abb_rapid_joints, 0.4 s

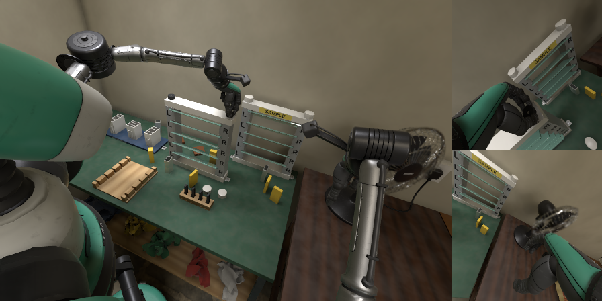R joints 75 31 -34 91 50 -97 18, 599 -173 361, 1 -2 -100, 96 27 0, 66, tips 15 6 125, 23 87 126, 6 87 126, -10 40 66, -21 39 60. L joints 131 48 -119 90 80 -70 64, 615 280 339, 1 -1 -100, -93 -37 0, 17, tips 24 -33 124, 24 -65 125, 5 -64 124, -10 -40 61, -21 -40 55. Torso joints 253. Base. Camera 159 -281 721, 50 61 -62, 82 -57 10
T_ROB_R: MoveAbsJ [74.8,31.4,-34.4,91.3,49.6,-97.3,18.2], vmax, fine, tool0;
T_ROB_R: g_MoveTo 65.5;
T_ROB_R: Set_thumb [15.4,6.4,124.6];
T_ROB_R: Set_index [23.5,86.8,125.7];
T_ROB_R: Set_middle [6.0,87.0,125.8];
T_ROB_R: Set_ring [-9.7,40.1,66.1];
T_ROB_R: Set_little [-21.0,39.0,59.7];
T_ROB_L: MoveAbsJ [131.2,48.4,-118.8,89.6,79.6,-69.6,63.6], vmax, fine, tool0;
T_ROB_L: g_MoveTo 16.8;
T_ROB_L: Set_thumb [24.3,-32.6,123.5];
T_ROB_L: Set_index [23.8,-65.1,125.1];
T_ROB_L: Set_middle [4.8,-63.7,124.2];
T_ROB_L: Set_ring [-9.6,-40.1,61.0];
T_ROB_L: Set_little [-20.7,-39.8,55.3];
Set_torso [253.4];
Set_base [0.0,0.0,0.0];

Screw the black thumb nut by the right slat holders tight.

T_ROB_R: MoveAbsJ [74.6,31.4,-34.5,91.4,49.5,-97.1,18.2], vmax, fine, tool0;
T_ROB_R: g_MoveTo 65.4;
T_ROB_R: Set_thumb [15.4,6.5,124.6];
T_ROB_R: Set_index [23.9,87.0,125.7];
T_ROB_R: Set_middle [6.4,87.3,125.8];
T_ROB_R: Set_ring [-9.8,40.2,65.4];
T_ROB_R: Set_little [-20.8,39.0,59.8];
T_ROB_L: MoveAbsJ [130.6,48.9,-118.1,89.8,79.2,-69.1,62.7], vmax, fine, tool0;
T_ROB_L: g_MoveTo 2.6;
T_ROB_L: Set_thumb [10.6,-56.6,112.5];
T_ROB_L: Set_index [21.5,-51.3,120.1];
T_ROB_L: Set_middle [5.8,-52.7,120.2];
T_ROB_L: Set_ring [-9.6,-41.0,57.3];
T_ROB_L: Set_little [-21.0,-40.7,52.0];
Set_torso [254.5];
Set_base [-0.1,-0.1,0.0];
